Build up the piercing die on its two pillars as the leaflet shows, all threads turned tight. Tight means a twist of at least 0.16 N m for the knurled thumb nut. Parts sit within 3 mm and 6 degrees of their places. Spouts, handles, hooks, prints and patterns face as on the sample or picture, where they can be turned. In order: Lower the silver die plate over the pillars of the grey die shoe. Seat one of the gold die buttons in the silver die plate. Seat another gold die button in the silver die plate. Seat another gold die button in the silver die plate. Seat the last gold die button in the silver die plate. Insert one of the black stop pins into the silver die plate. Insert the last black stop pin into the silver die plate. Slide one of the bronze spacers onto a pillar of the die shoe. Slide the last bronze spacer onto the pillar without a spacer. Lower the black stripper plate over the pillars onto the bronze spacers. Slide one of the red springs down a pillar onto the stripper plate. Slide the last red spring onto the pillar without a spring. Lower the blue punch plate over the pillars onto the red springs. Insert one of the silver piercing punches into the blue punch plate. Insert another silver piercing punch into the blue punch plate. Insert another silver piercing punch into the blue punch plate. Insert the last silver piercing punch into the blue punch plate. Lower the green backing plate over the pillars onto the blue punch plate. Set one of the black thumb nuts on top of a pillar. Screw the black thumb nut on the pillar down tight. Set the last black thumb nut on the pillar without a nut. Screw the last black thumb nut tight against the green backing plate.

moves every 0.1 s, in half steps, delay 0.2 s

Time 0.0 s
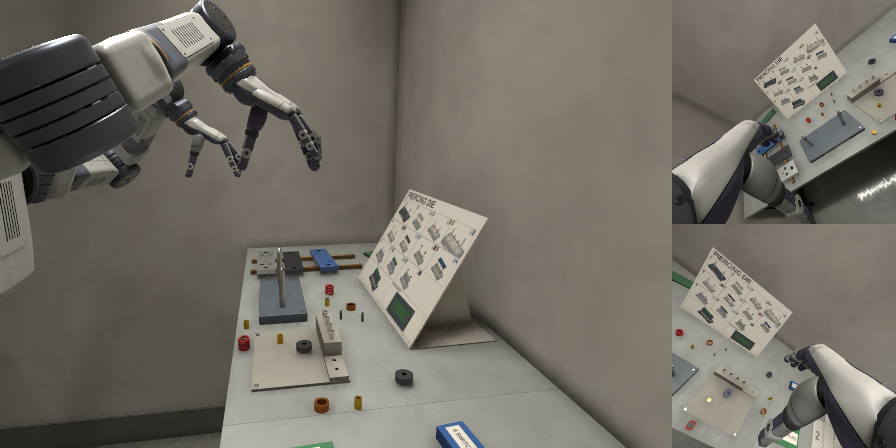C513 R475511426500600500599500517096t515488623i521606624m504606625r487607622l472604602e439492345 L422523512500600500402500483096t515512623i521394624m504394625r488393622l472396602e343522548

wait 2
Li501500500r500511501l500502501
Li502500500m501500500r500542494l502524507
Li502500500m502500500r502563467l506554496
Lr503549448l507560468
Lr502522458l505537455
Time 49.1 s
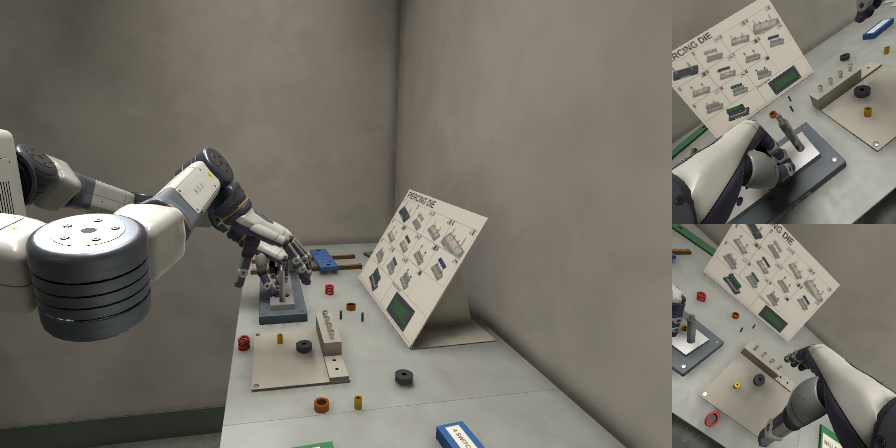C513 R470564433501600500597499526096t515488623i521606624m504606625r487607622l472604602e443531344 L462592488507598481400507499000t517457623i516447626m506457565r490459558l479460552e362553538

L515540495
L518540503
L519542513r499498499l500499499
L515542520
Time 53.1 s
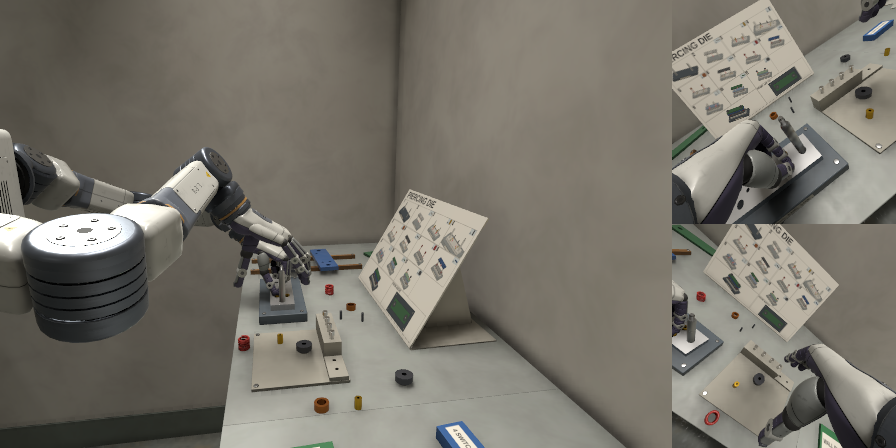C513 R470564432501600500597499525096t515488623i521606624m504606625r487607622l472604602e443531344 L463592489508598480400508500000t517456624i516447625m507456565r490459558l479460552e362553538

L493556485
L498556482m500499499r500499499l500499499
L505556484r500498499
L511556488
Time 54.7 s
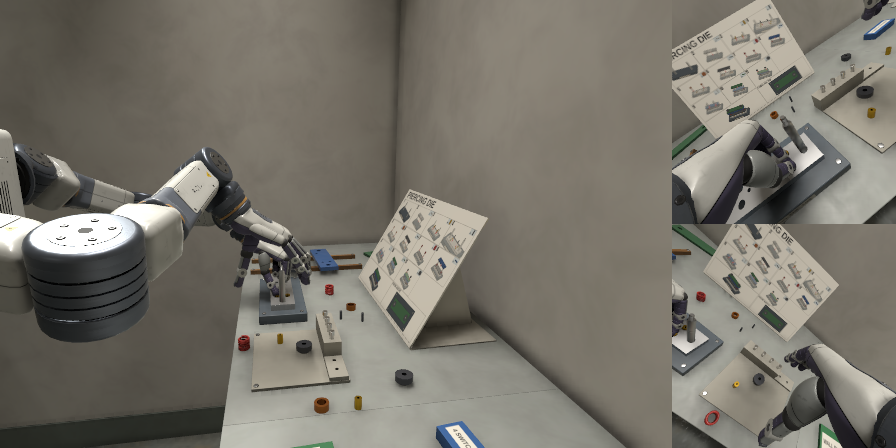C513 R470564432501600500597499525096t515488623i521606624m504606625r487607622l472604602e443531344 L463592489506598480400506499000t520456624i517449625m507455563r490457556l478459551e363553538

L498464501t497515500i498487500m500501506r500501506l501502507
L498470507t498514500i499488500m500501505r500501504l500501505
L498486507i499492500m500500502r500500502
Lm500500502r500500502l500500502
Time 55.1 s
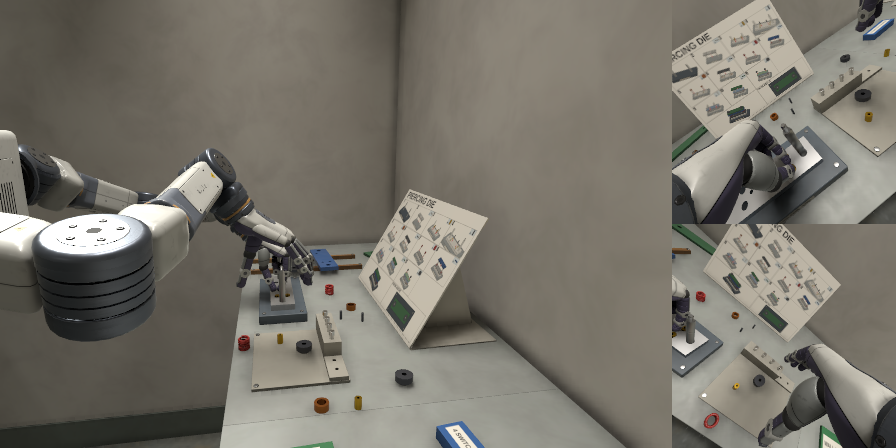C513 R470564433500600500597500525096t515488623i521606624m504606625r487607622l472604602e443531344 L463587489504598481400504499006t515468624i515438625m507456570r490459562l479461557e364551538

L500500500m499500502r500500502
Lr500500502
Lm500500502r500500502l501500501
Lm500500502
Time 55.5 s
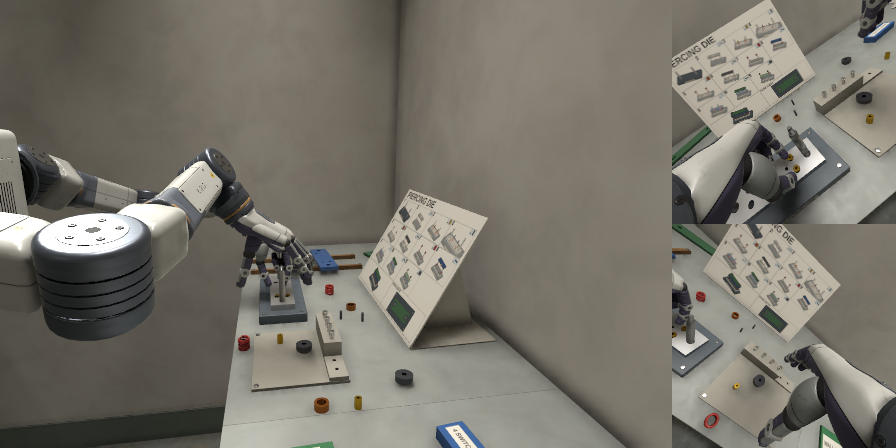C513 R470564433500600500597500526096t515488623i521606624m504606625r487607622l472604602e443531344 L463586489504598481400504499011t515472624i515435625m506457572r490459564l478461558e364551538

Lr500501501
hold
L500502500
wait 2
Rm500499500
Ri498500500m500485500r500492501l500499501
Ri496500500m500453485r500462496l502480507
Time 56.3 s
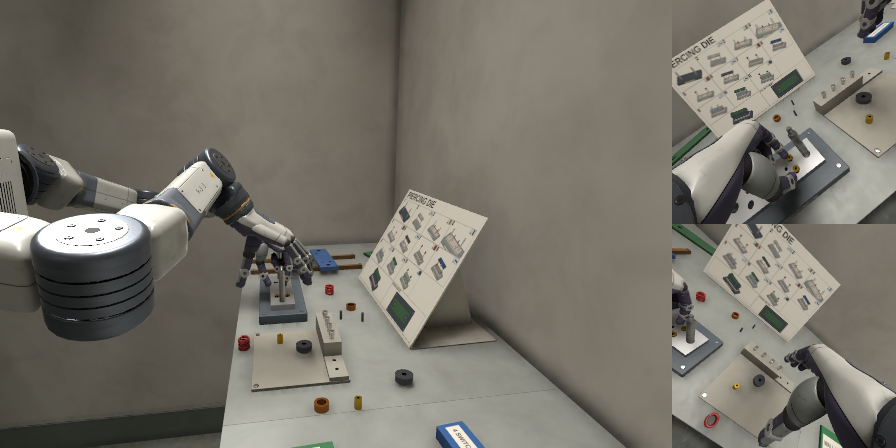C513 R470564433500600500597500525096t515488623i521606624m504606625r487607622l472604602e443531344 L463586489504598481400504499011t515472624i515434625m506457574r490460566l479461559e364551538

Ri495500500m501445465r502438471l505448498
Rm502460454r502448450l507438471
Ri498500500m502484465r503476452l505461452
Rr501496474l502488463
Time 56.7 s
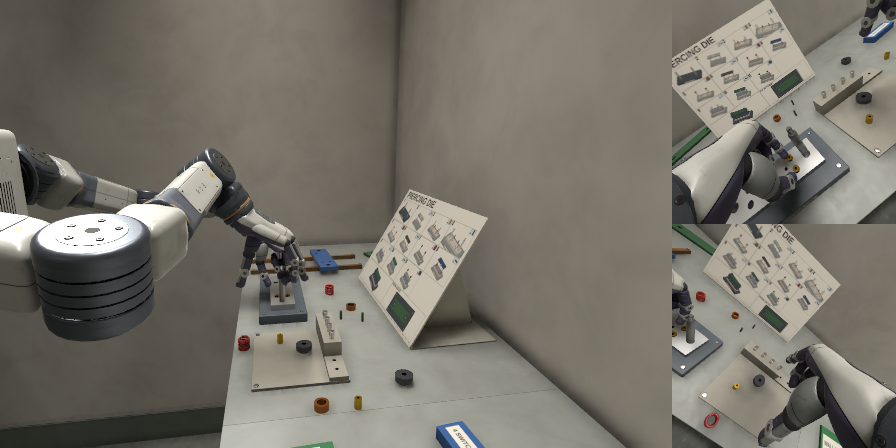C513 R470564433500600500597500525073t515488623i516604624m505548591r489544593l477550599e443531344 L463586489504598481400504499011t515472624i515434625m506457574r490460566l479461559e364551538

Rl500501484
Rr500500498
R501500497r500500499l501500498 L501502497
R501500491l500500498 L504502492500502500500 B500502501
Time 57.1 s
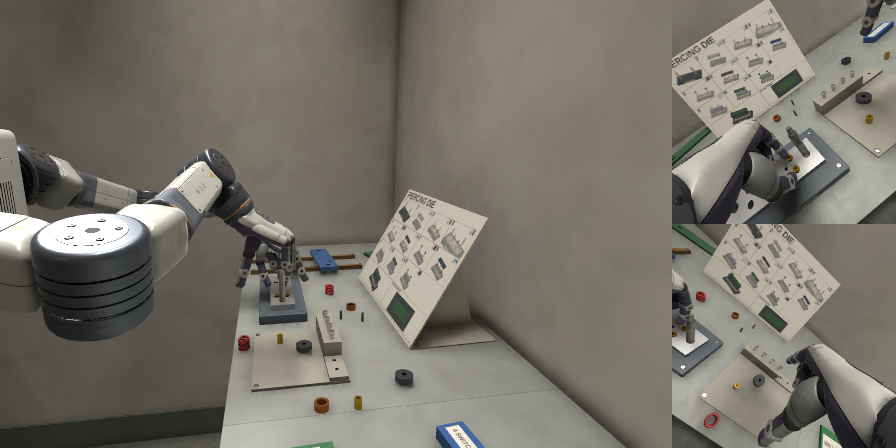C513 R470564433500600500597500525072t515488623i515606624m506544574r490540567l478539561e443531344 L463586489504598481400504499011t515472624i515434625m506457574r490460566l479461559e364551538

R503500484500502500500 L506502486e511498496 B500504503
R503500478 L508500480500502500500 B500506505
R504500473500504500500 L510500474500502500500 B500508506
R505500465 L512500465500504500500 B500510508
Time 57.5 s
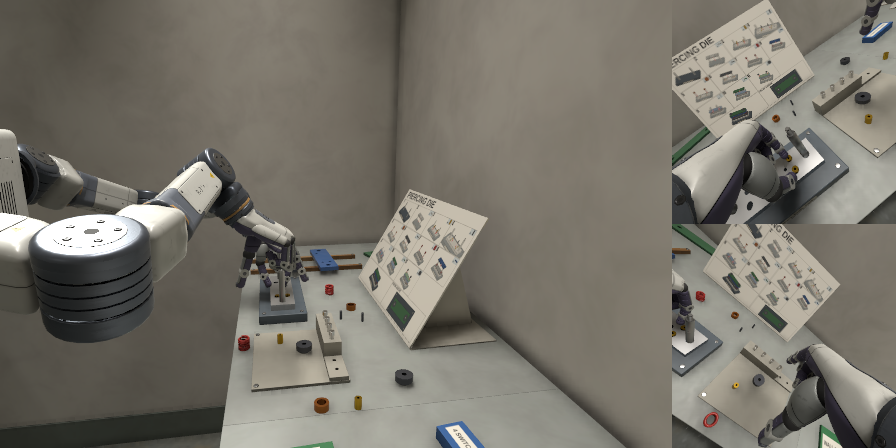C513 R471564433500600500597500525072t515488623i515606624m506544574r490540566l478539559e443531344 L463586489504598481400504500011t515472624i515434625m506457574r490460566l479461559e365551539

R507500458500504500500 L516500457 B500512509
R509500451500504500500 L516500453500504500500 B500513510
R508500447500504500500e492494448 L519500448500504500500 B501515511
R510502440500506500500 L518500444500506500500 B501516512
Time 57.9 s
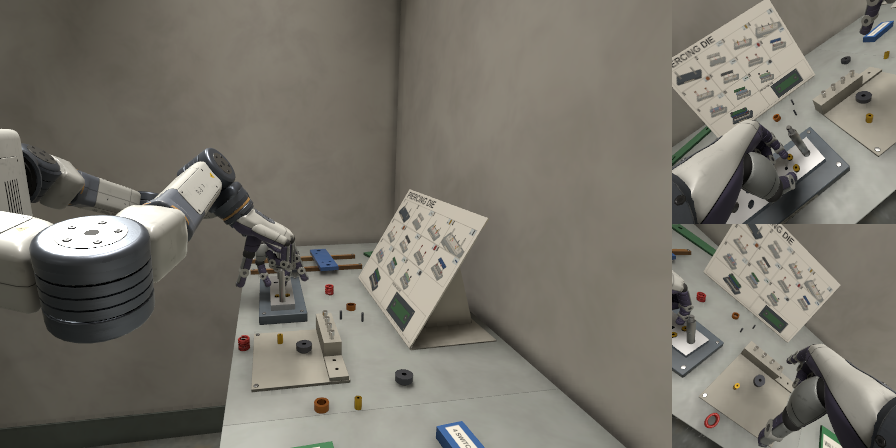C513 R470564433500600500597500525072t515488623i515606624m506544574r490540566l478539559e443532344 L463586489504598481400504499011t515472624i515434625m506457574r490460566l479461559e366553541

R510502440 L521500441 B500516512
R508500439501506502500 L518500439500506500500 B501516512
R507498437500506500500 L519498435500506500500 B501517513
R511500436500506500500 L520502439500506500500 B501517513
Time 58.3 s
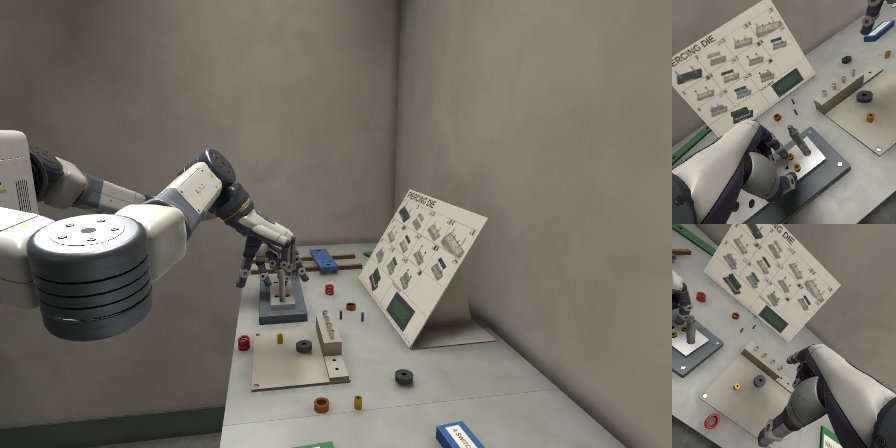C513 R470564433500600500597500526072t515488623i515606624m506544574r490540566l478539559e442531344 L463586490504598481400504499011t515472624i515434625m506457574r490460566l479461559e369557544

R508500439498506501500 L518502439500506500500 B501516512
R508500441 L519500441 B502516512
R506502441500504500500 L517500442500504500500e538502473 B502515511
R508502447500504500500 L517500448499504498500 B501514511
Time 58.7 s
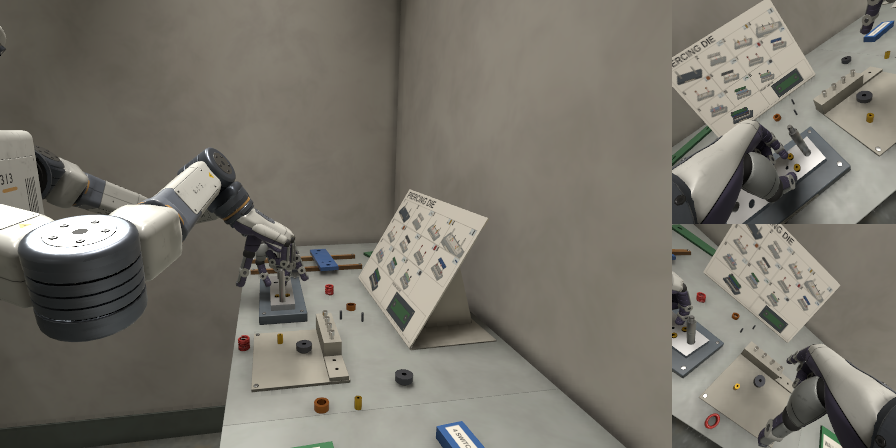C513 R470564433500600500597500526072t515488623i515606624m506544574r490540566l478539559e440531345 L463586490504598481400504499011t515472624i515434625m506457574r490460566l479461559e371559546

R505500452500504500500 L512500454499504498500 B501512510
R503498457500504500500 L510498459500504500500 B502511509
R503500465500504500500 L510500465500504500500 B501509507
R505502471 L510502472 B500508505
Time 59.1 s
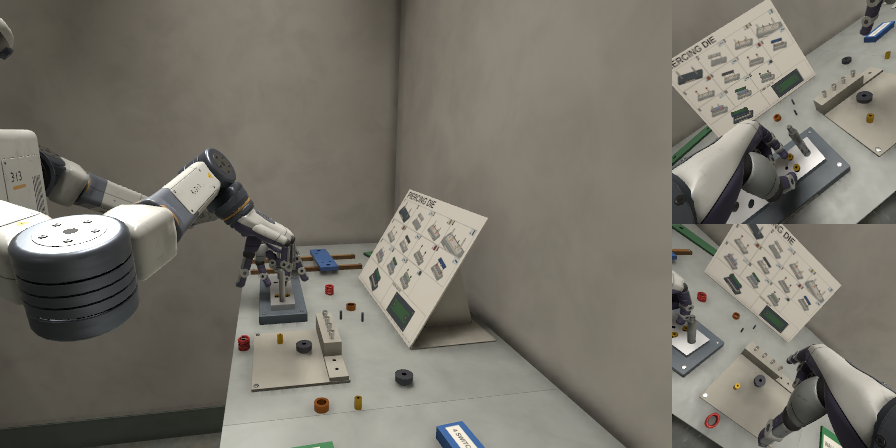C513 R470564433500600500597500526072t515488623i515606624m506544574r490540566l478539559e438531345 L463586490504598481400504499011t515472624i515434625m506457574r490460566l479461559e372560548

R501500479 L504500480 B501505504
L503498489 B501503502
R503502495
hold
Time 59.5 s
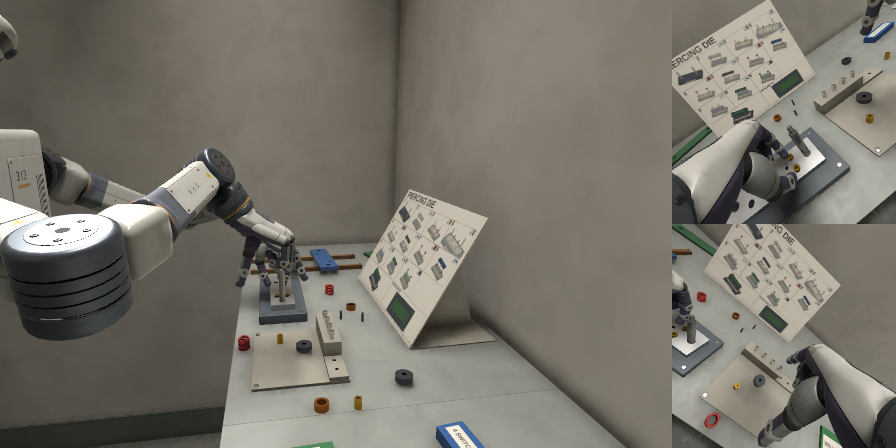C513 R470564433500600500597500526072t515488623i515606624m506544574r490540566l478539559e437531345 L463586490504598481400504499011t515472624i515434625m506457574r490460566l479461559e373560549

L499500498
hold
hold
hold
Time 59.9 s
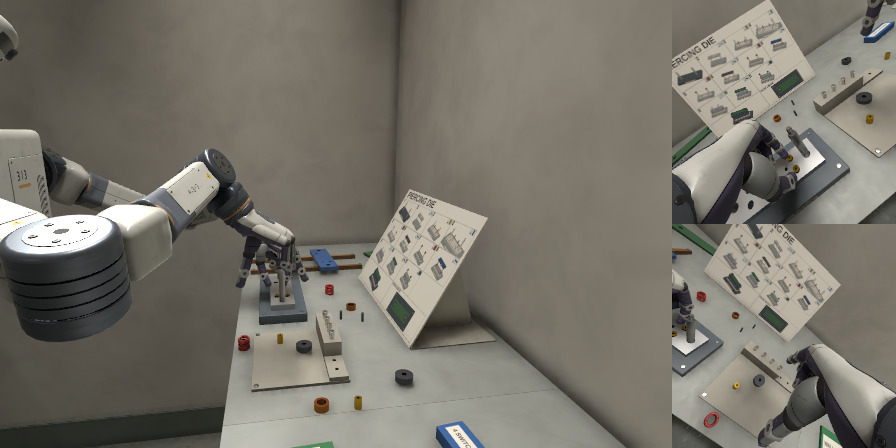C513 R470564433500600500597500526072t515488623i515606624m506544574r490540566l478539559e437531344 L463586489504598481400504499011t515472624i515434625m506457574r490460566l479461559e373560549

hold
R517512482t500508502i500493502 L495474516502502499500
R538526462500498500500t500512502i500489502 L488448535504504501500
R559542441501496497500t500512501i500487501 L484422560506506500500
R568548432t500510500i500489500 L478416574507506502500
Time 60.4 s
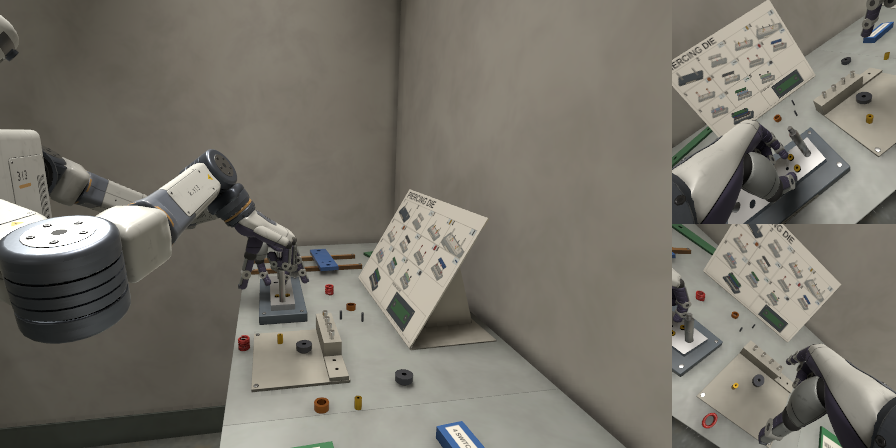C513 R473566430500600500597500526062t515495625i515599626m506544574r490540566l478539559e435532342 L462582492504598482400504500011t515472624i515434625m506457574r490460566l479461559e372558551

R573554426501496497500t500509499i500490499 L474420588509508501500
R575554425501496497500t500510500i500489500 L469432598509508501500
R575554425501494497500t500511500i500488500 L468452609509508501500
R575552425t500511500i500488500e476504470 L466470616509508501500
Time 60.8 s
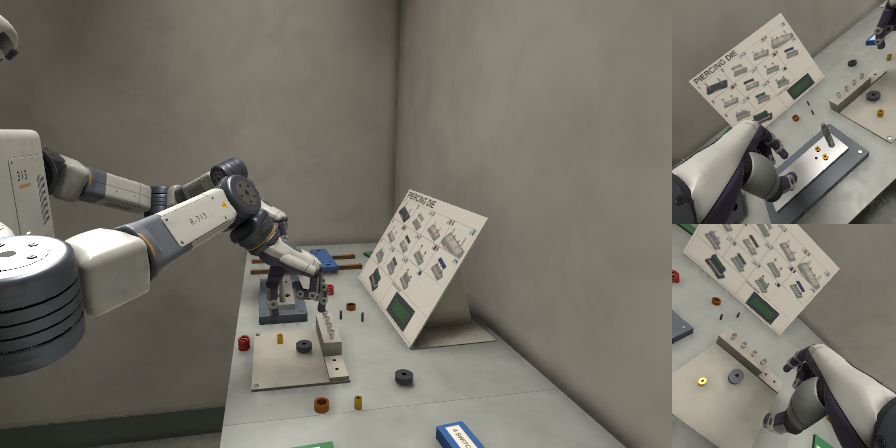C513 R488577415502600501596498530039t515509625i515582625m506544574r490540566l478539559e429534333 L457567510503599488400504506011t515472624i515434625m506457574r490460566l479461559e367549559

R573552426501496496500t500510500i500488500e483502480 L465486619507508502500
R571552427501496496500t500509500i500490500e486500483 L463496619507508502500
R565550435t500509500i500495500e491508492 L464500621509508501500
R554542445501496497500t500503499i500495499 L464500621509508501500
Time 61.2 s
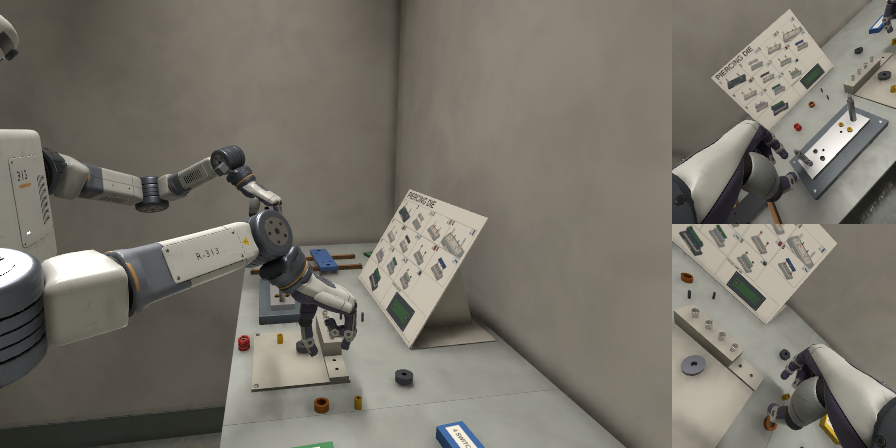C513 R501586403503600501595497532021t515520625i515569626m506544574r490540566l478539559e425535328 L451564530502600492401502510011t515472624i515434625m506457574r490460566l479461559e354544567

R534536468t501518495i502480494m500500498r500500498l501501498 L463502619509508501500
R515532482t500506499i500494499m500500499r500500499l501500500 L464502617509508501500
R503520497t501518495i502486495m500500498r500500498l500500499 L469500598507506502500
Rt499494502i498511503m500500501r500500501l500500501 L478500574504504501500
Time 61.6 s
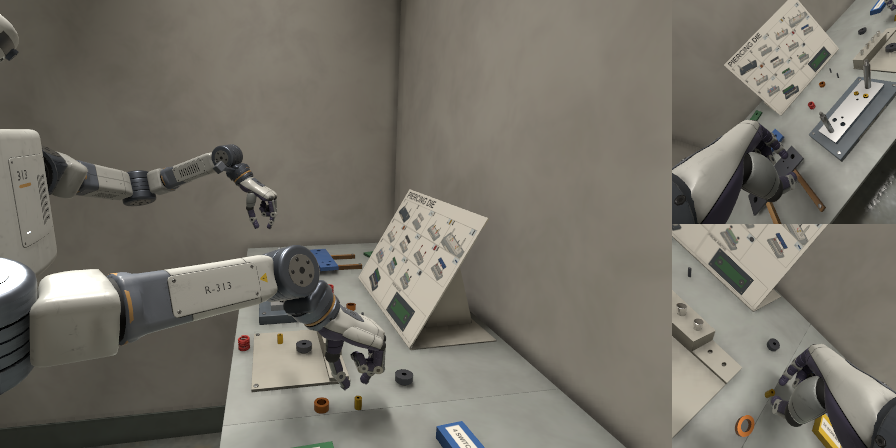C513 R508593395504600502594496534000t516534622i517554622m506544573r490540565l479539558e424537328 L444564552501600498401501516011t515472624i515434625m506457574r490460566l479461559e343540571

Rl500500501 L488500542503502501500
hold
hold
hold
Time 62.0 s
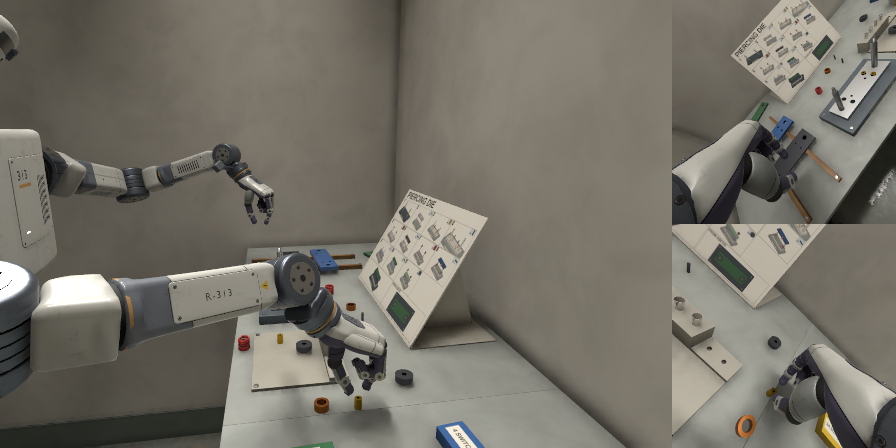C513 R508594395504600502594495534010t515529624i515565625m507544574r490540566l479539560e424537328 L441564563500600500402500518011t515472624i515434625m506457574r490460566l479461559e339539572

Ri500501500
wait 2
R503508501
R503518501
R503526501
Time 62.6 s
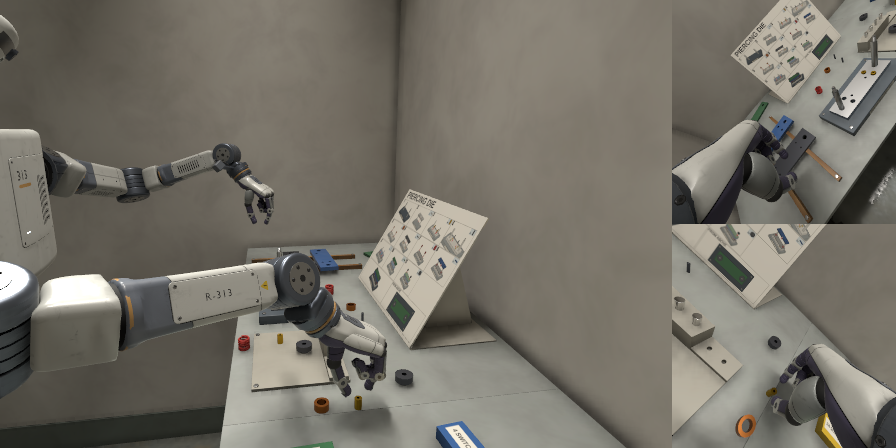C513 R508594395504600502594495534012t515528624i515565625m507544574r490540566l479539560e424538328 L441564562500600500402500518011t515472624i515434625m506457574r490460566l479461559e339539572

R500526500t500504500i500496500
R500520500
R500512500t500504500i500496500 L498500501
R501506502i500497499
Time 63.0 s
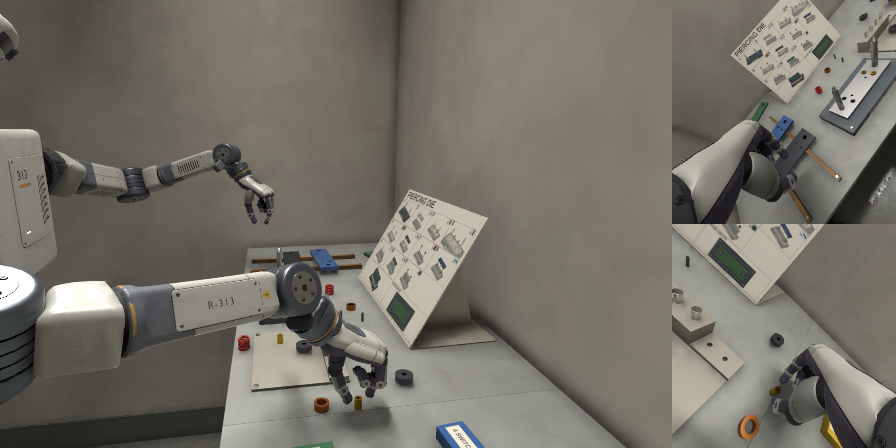C513 R508599395504600502594496534008t515531624i515563625m507544574r490540566l479539560e424539329 L441564562500600500402500518011t515472624i515434625m506457574r490460566l479461559e339539572

Rt501506498i501493498m500500498r500500498l500500498
Rt500501500i500499500m499500500r499500500l501500500
Rt500503499i500496499m500500499r500500499l500500499
Rt500505499i501494499m500500497r500500497l501500497
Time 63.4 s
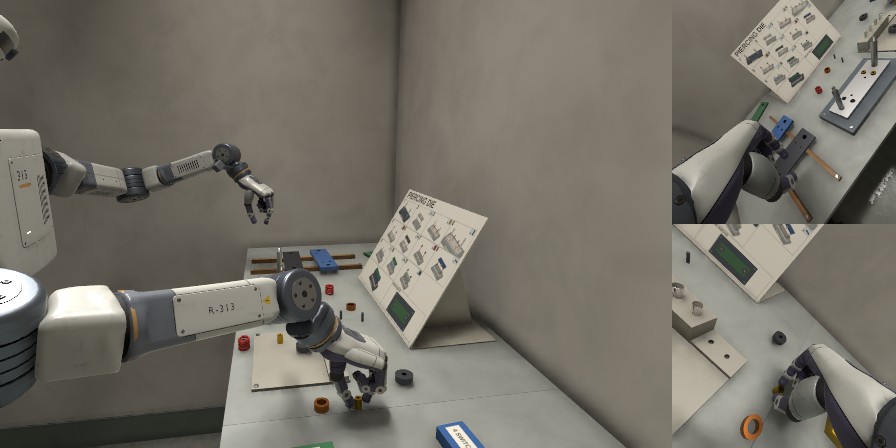C513 R508600396504600502594495534002t515534623i516558624m507544573r490540565l479539559e424540329 L441564563500600500402500518011t515472624i515434625m506457574r490460566l479461559e339539572

Ri501494498l501500497
Rt501506498m500500497r500500497
Rt501507498i501495498m500500497r500500497l501501498
Rm500500497l500500498
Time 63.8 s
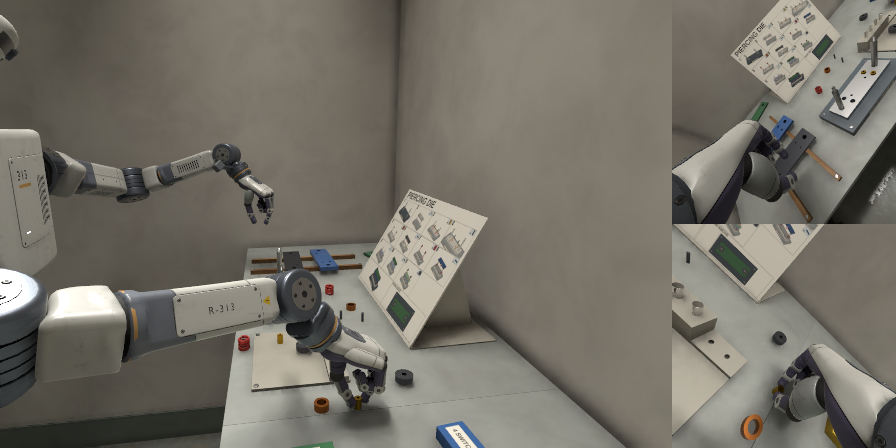C513 R508600396504600502594495534001t515535624i516557624m506544570r490540562l479539556e424540329 L441564563500600500402500518011t515472624i515434625m506457574r490460566l479461559e339539572

Rm500500497r500500497l500500498
Rm500500497r500501497l500500498
R500494500
R500486500m500500497r500501498l500501498
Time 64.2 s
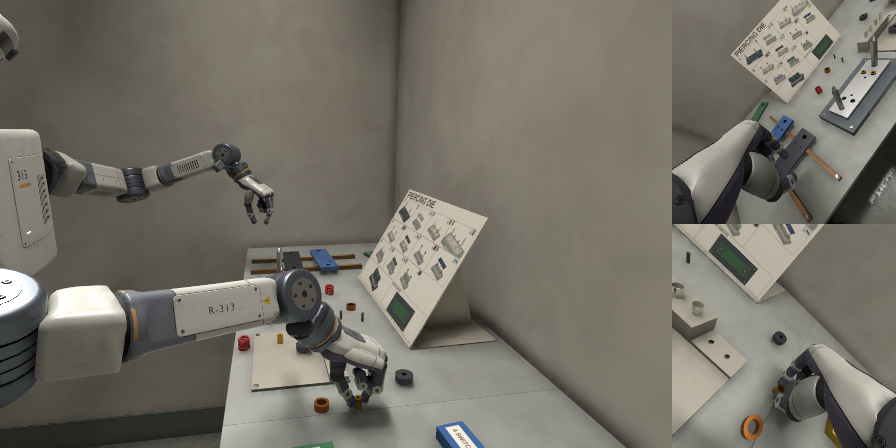C513 R508600396504600502594495534000t515535623i516557624m507544566r490540559l479539553e424540329 L441564563500600500402500518011t515472624i515434625m506457574r490460566l479461559e339539572

R496472508
R491456524
R482440548m500501499r499501499l500501499
R474428569
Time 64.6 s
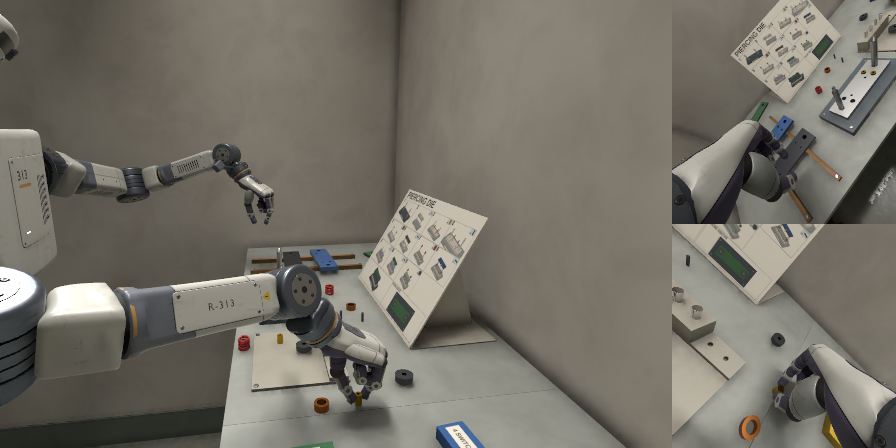C513 R508596397504600502594495534000t515535623i516557624m507544563r490541557l478540551e425539329 L441564562500600500402500518011t515472624i515434625m506457574r490460566l479461559e339539572

R468422584e528480529
R468420588r500502499l500501500
R467426593
R464434596
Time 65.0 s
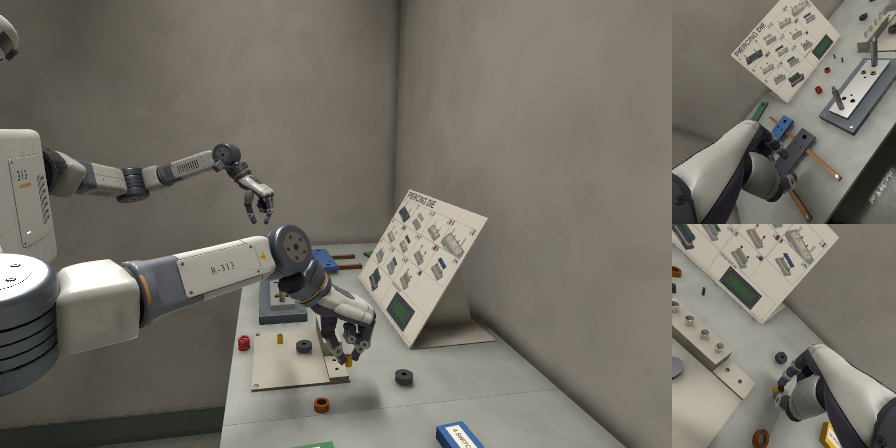C513 R503583409504600502594495534001t515535623i516557624m507545563r490542556l478541551e429535334 L441564562500600500402500518011t515472624i515434625m506457574r490460566l479461559e339539572

R462446603
R459460608e540492573
R459476612e540492579
R457488615 Le501492502
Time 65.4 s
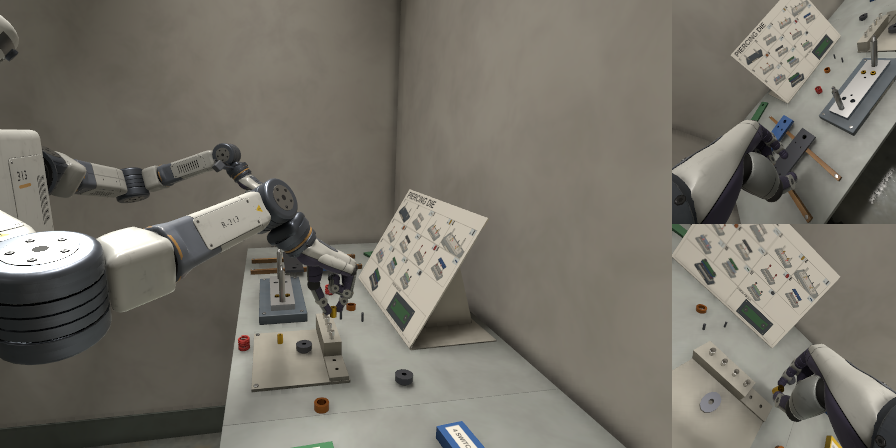C513 R496571430504600502594495534001t515535623i516557624m507545563r490543555l478542551e436534345 L441564562500600500402500518011t515472624i515434625m506457574r490460566l479461559e339539572

R457498615
R457500615
R457502615
R457500615
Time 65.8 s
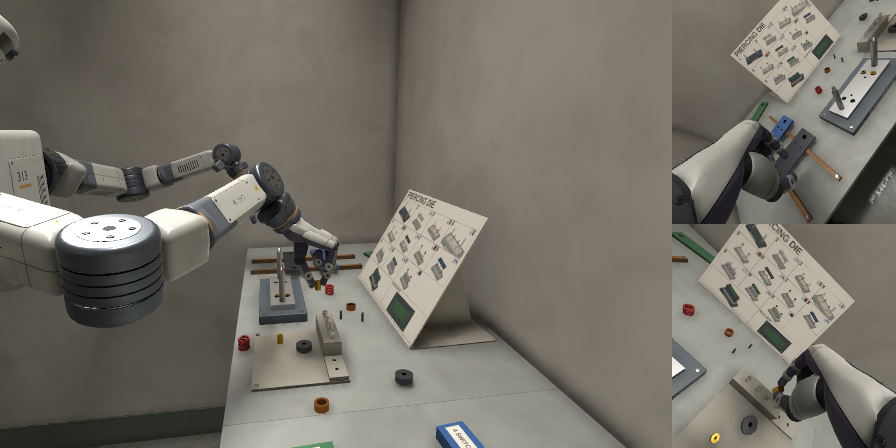C513 R488569452504600502594496534001t515535623i516557624m507545563r490543555l478542551e443534362 L441564562500600500402500518011t515472624i515434625m506457574r490460566l479461559e339538572

R458502617t502506499
R456506617e506500609
R457516615e500500609
R459524612e492504606
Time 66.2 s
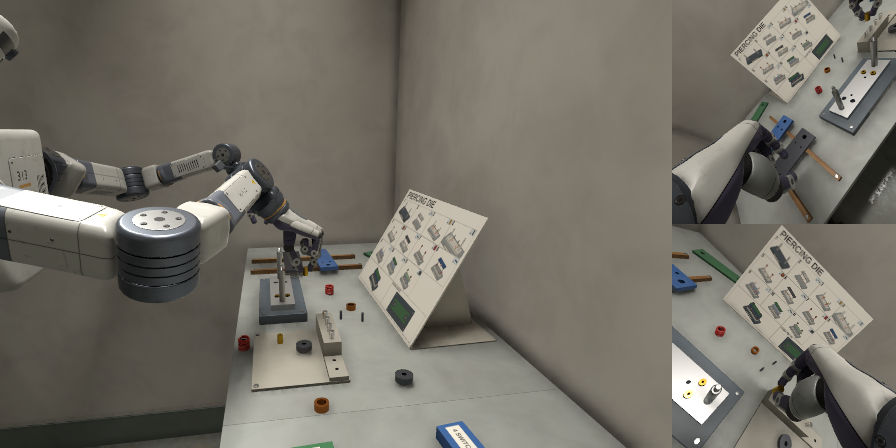C513 R481570471504600502594496534001t516535624i516557624m507545563r490543555l478542551e445535382 L441564562500600500402500518011t515472624i515434625m506457574r490460566l479461559e339538572

R459538608e485512604
R460546605
R461556601
R462556598
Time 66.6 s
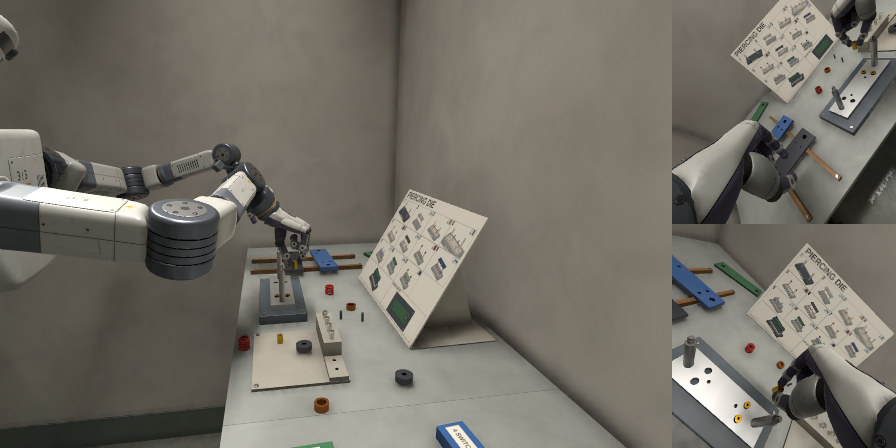C513 R473575492504600501594496534001t516535624i516557624m507545563r490543555l478542551e443536401 L441564563500600500402500518011t515472624i515434625m506457574r490460566l479461559e339538572

R466552584e470502581
R475542565e476490562
R487532538
R495528516
